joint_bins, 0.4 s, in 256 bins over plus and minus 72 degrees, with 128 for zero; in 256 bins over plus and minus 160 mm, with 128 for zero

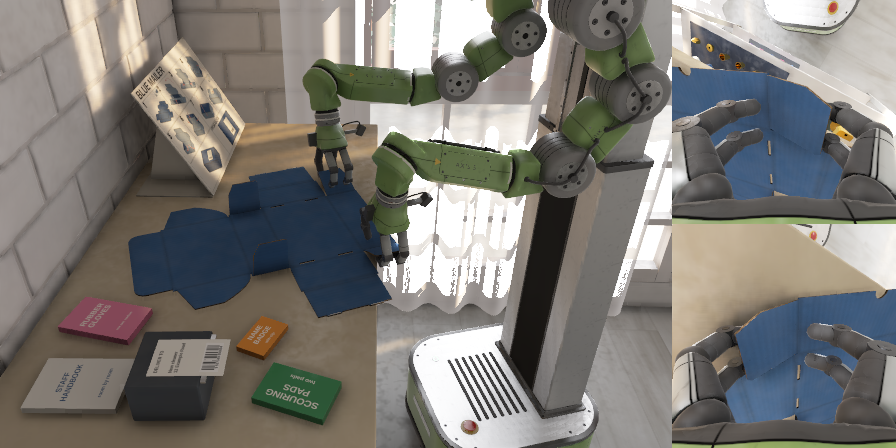R joints 9 -30 71 57 150 127 32, 426 -187 16, -4 27 -96, -11 96 28, 46, tips 18 -31 131, 18 31 130, -18 31 130, -18 -31 131. L joints -6 -34 55 83 59 -125 -30, 392 97 16, 3 -27 -96, -11 96 -27, 46, tips 18 31 130, 18 -31 131, -18 -31 131, -18 31 131. Torso joints 757. Base. Camera 698 1084 754, -17 -82 -55, -98 22 -2

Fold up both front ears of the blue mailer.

120 123 136 133 123 137 131 92 128 128 128 128 128 128 128 128 128 128 128 128 121 127 138 126 133 120 142 93 128 128 128 128 128 128 128 128 128 128 128 128 128 128 128 128
